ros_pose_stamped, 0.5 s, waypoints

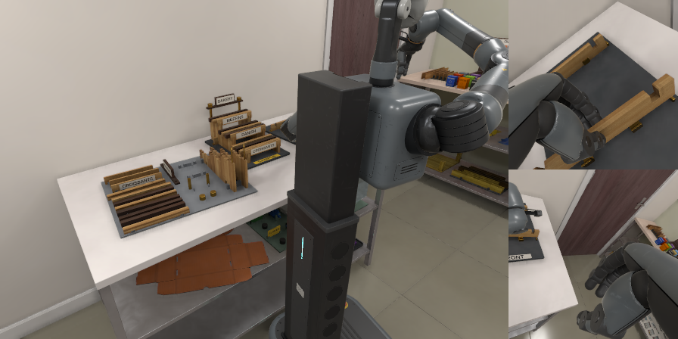R 441 303 415, -4 4 -100, 59 81 1, 29, tips 17 24 124, 26 70 125, 6 70 125, -15 70 121. L 351 721 83, 11 -12 -99, 16 -98 13, 5, tips 17 -35 123, 24 -58 124, 6 -57 125, -13 -55 121. Base. Camera -624 -659 728, 36 80 -48, 90 -42 -3
right_pose: {position: {x: 0.4410, y: 0.3034, z: 0.4146}, orientation: {x: -0.310, y: -0.950, z: -0.014, w: 0.027}}
right_gripper: {position: 0.0295}
right_thumb: {thumb_x: 0.0168, thumb_y: 0.0240, thumb_z: 0.1235}
right_index: {index_x: 0.0256, index_y: 0.0701, index_z: 0.1249}
right_middle: {middle_x: 0.0056, middle_y: 0.0698, middle_z: 0.1247}
right_ring: {ring_x: -0.0147, ring_y: 0.0705, ring_z: 0.1212}
left_pose: {position: {x: 0.3506, y: 0.7210, z: 0.0828}, orientation: {x: 0.993, y: 0.082, z: 0.051, w: 0.064}}
left_gripper: {position: 0.0054}
left_thumb: {thumb_x: 0.0169, thumb_y: -0.0354, thumb_z: 0.1228}
left_index: {index_x: 0.0245, index_y: -0.0576, index_z: 0.1244}
left_middle: {middle_x: 0.0056, middle_y: -0.0569, middle_z: 0.1249}
left_ring: {ring_x: -0.0133, ring_y: -0.0555, ring_z: 0.1207}
base: {forward: 0.0000, left: 0.0000, turn_left: 0.000}

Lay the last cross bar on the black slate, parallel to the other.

right_pose: {position: {x: 0.4411, y: 0.3033, z: 0.4145}, orientation: {x: -0.310, y: -0.950, z: -0.014, w: 0.027}}
right_gripper: {position: 0.0299}
right_thumb: {thumb_x: 0.0161, thumb_y: 0.0236, thumb_z: 0.1233}
right_index: {index_x: 0.0255, index_y: 0.0701, index_z: 0.1249}
right_ring: {ring_x: -0.0150, ring_y: 0.0704, ring_z: 0.1213}
left_pose: {position: {x: 0.3505, y: 0.7202, z: 0.0794}, orientation: {x: 0.993, y: 0.083, z: 0.052, w: 0.060}}
left_gripper: {position: 0.0000}
left_thumb: {thumb_x: 0.0202, thumb_y: -0.0694, thumb_z: 0.1058}
left_index: {index_x: 0.0224, index_y: -0.0372, index_z: 0.1147}
left_middle: {middle_x: 0.0056, middle_y: -0.0459, middle_z: 0.1198}
left_ring: {ring_x: -0.0133, ring_y: -0.0490, ring_z: 0.1176}
